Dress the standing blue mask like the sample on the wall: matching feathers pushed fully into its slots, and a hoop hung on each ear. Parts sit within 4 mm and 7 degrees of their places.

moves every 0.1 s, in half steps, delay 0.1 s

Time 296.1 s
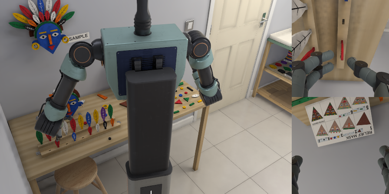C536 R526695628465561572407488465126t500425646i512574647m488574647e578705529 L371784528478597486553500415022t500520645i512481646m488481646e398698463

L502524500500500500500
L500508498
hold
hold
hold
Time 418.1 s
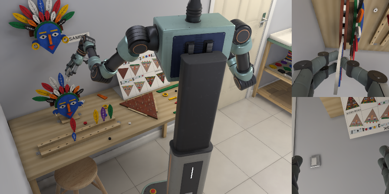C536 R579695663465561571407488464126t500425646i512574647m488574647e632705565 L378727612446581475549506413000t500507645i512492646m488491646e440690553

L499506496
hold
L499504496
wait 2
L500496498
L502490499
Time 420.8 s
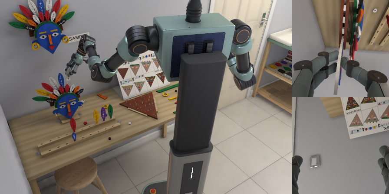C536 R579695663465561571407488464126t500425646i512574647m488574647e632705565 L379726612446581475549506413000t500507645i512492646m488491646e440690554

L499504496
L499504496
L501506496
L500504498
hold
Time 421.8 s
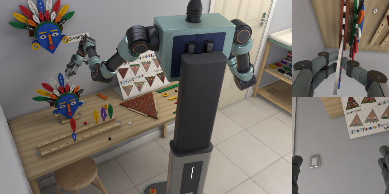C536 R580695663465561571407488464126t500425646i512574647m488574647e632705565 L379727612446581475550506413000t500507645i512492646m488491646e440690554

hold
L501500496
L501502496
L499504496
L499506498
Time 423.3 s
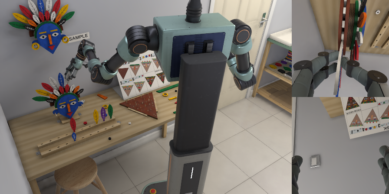C536 R579695663465561571407488464126t500425646i512574647m488574647e632705565 L377733611446581476549508413000t500507645i512492646m488491646e440691552

hold
Lt500486493i500513494m500512495
L500498498t500495498i500504498m500504498
L502498499t500501500i500499500m500499500
Lt500502500i500498500m500498500
L502496499t500503500i500497500m500497500
L502492499t500504500i500496500m500496500
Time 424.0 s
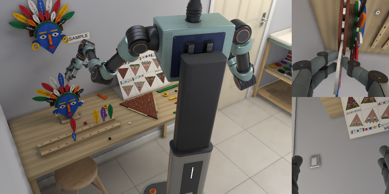C536 R579695663465561571407488464126t500425646i512574647m488574647e632705565 L377733611446581477549507413002t500509645i512489646m488489646e440691551

L506472501t500511500i500491500m500491500
L512450503i500493500m500494500
L520432503505502497500t500507500m500495500
L527430500508502494500
L532450485510502492500
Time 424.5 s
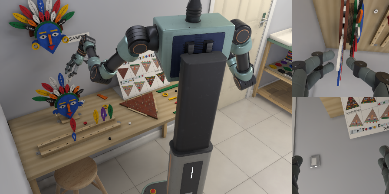C536 R579695663465561571407488464126t500425646i512574647m488574647e632705565 L380722612447582479548509413021t500520645i512482646m488482646e438689550

L537480468511502488500
L540516444508502485500
L542544428506502485500
L540564421501498486500
L531572421498496489500
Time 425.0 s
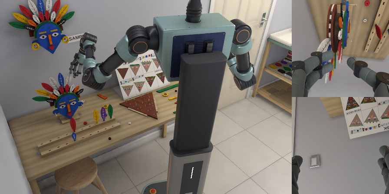C536 R579695663465561571407488464126t500425646i512574647m488574647e632705565 L391724600455588486547510412022t500520645i512481646m488481646e430688529

L525576424498496491500
L520580427498498491500
L511582429496498491500
L506586425496496491500
L498584432498496493500
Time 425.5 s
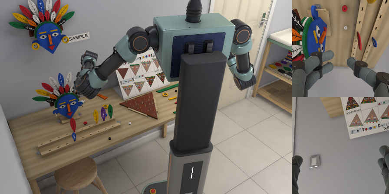C536 R579695663465561571407488464126t500425646i512574647m488574647e632705565 L396744582462591483550504413022t500520645i512481646m488481646e429685514

L491586434499496494500
L482586438500498492500
L475586442500498492500
L470578454501500494500
L472568464503500497500
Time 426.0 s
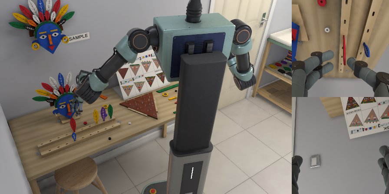C536 R579695663465561571407488464126t500425646i512574647m488574647e632705565 L391770564470593480553499415022t500520645i512481646m488481646e432686506

L480552479
L494536492502500500500
L501520496502500500500
hold
hold
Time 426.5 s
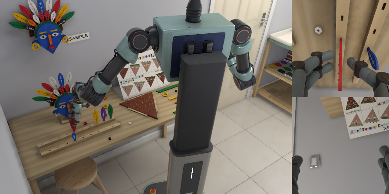C536 R579695663465561571407488464126t500425646i512574647m488574647e632705565 L388781560471594482553500415022t500520645i512481646m488481646e436689507

hold
L500500500t500496500i500504500m500503500
L500502500t500495500i500505500m500504500
Lt500495500
Lt500495500i500505500m500504500
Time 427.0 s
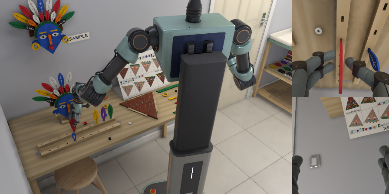C536 R579695663465561571407488464126t500425646i512574647m488574647e632705565 L388781561471594482553500415014t500516645i512485646m488484646e436690508

Lt500495500i500505500m500504500
Lt500495500i500505500m500504500
Lt500495500i500505500m500504500
L500494498t500495500i500505500m500504500
L500476498t500495500i500505500m500504500
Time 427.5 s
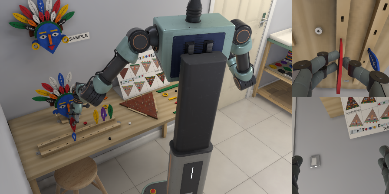C536 R579695663465561571407488464126t500425646i512574647m488574647e632705565 L388781561471594482553500415003t500510646i512491647m488488646e436690508

L502458500t500499500i500501500m500500501
L504450517499502506500t500492496i500506497m500506498
L506450534496502509500t500484491i500512493m500512494
L511438558494502515500t500479487i500517491m500517491
L515428574493502521500t500480489i500516492
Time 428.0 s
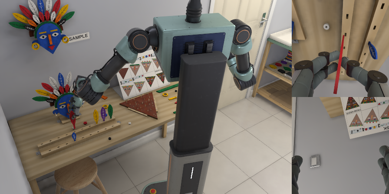C536 R579695663465561571407488464126t500425646i512574647m488574647e632705565 L388768568465591480552501414000t500507645i512492646m488490646e433688509

L518422580492504523500i500517492m500515493
L520418579491504520500
L521418573491504520500
L521416573493504521500
L524414572493502519500
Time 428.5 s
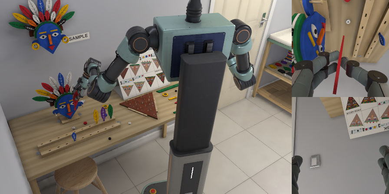C536 R579695663465561571407488464126t500425646i512574647m488574647e632705565 L392749587449583476548504413000t500507645i512492646m488491646e440696521

L524414572491502518500
L523416574491502518500
L519422573492500517500
L509436572492498517500
L495456571490498516500
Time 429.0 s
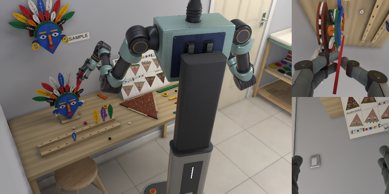C536 R580695663465561571407488465126t500425646i512574647m488574647e632705565 L397726608436571470547506412000t500507645i512492646m488491646e454700550

L479488561490498516500
L466516547492498515500
L465534526496500509500
L471536507497500505500
L482522498
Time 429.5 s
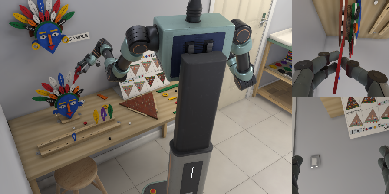C536 R580695663465561571407488464126t500425646i512574647m488574647e632705564 L391729619430562465548504412000t500507645i512492646m488491646e458696564

hold
L501500496
hold
hold
hold
hold
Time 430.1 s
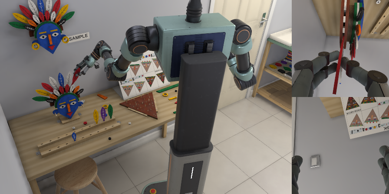C536 R580695663465561571407488464126t500425646i512574647m488574647e632705564 L389731619430561464548504412000t500507645i512492646m488491646e457695565

hold
hold
L499498496
hold
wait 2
L503498497507494504500
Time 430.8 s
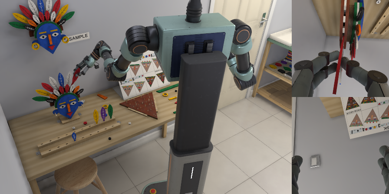C536 R579695663465561571407488464126t500425646i512574647m488574647e632705564 L389731619430561464548504412000t500507645i512492646m488491646e457695564

L503498495512490509500
L501500494
L499502496503498503500
L497502497
L497504497
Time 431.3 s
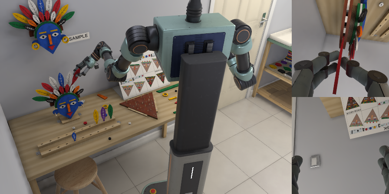C536 R580695663465561571407488464126t500425646i512574647m488574647e632705564 L389732618429560465552511415000t500507645i512492646m488491646e457696564

L499504496
L499502496
L497504495
L497504495
L499502496
